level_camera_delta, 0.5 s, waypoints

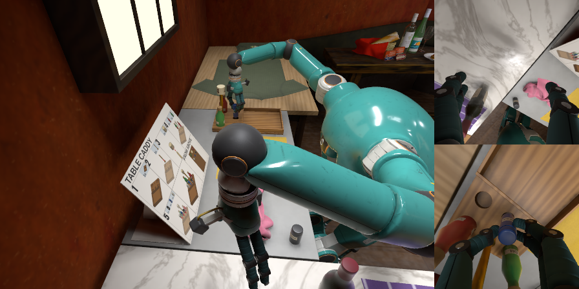R 67 629 1120, 1 100 -3, 56 -3 -83, 19, tips 0 -19 145, 12 18 146, -12 17 147. L 21 444 262, 0 100 1, -44 -1 90, 126, tips 0 75 145, 12 -74 147, -12 -74 147. Base. Camera 711, -2 61 79, 100 4 0

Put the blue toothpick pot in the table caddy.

R500512499499500500485t500512496i500490497m500490497 L500500500 B500500500
